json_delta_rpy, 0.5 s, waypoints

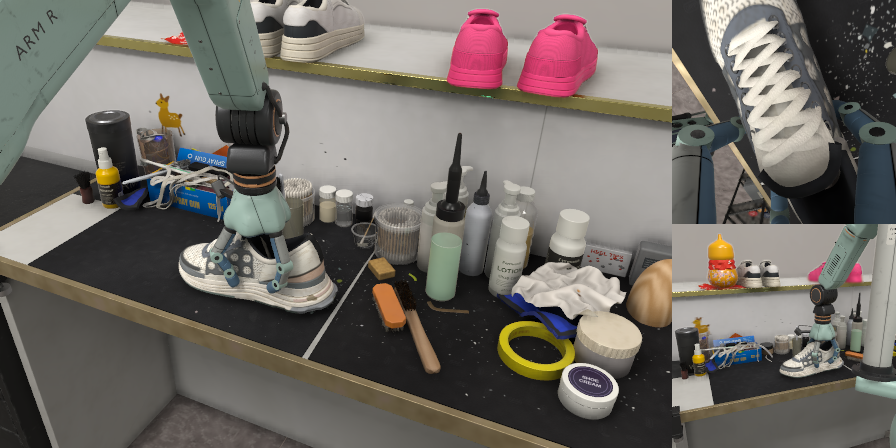R 294 444 46, 0 0 -100, 100 -5 0, 76, tips 0 -42 146, 56 27 147, -32 10 144. Camera 164 -267 548, 29 82 -50, 95 -33 1

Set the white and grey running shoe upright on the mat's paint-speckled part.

{"arm": {"position": {"x": 1.1, "y": 0.2, "z": -4.8}, "rotation": {"roll": 0.2, "pitch": 0.0, "yaw": 0.0}, "grip": 0.66, "thumb": {"thumb_x": 0.0, "thumb_y": -15.4, "thumb_z": 0.7}, "index": {"index_x": 10.4, "index_y": 7.6, "index_z": -0.1}, "middle": {"middle_x": -15.2, "middle_y": 10.2, "middle_z": 2.7}}}
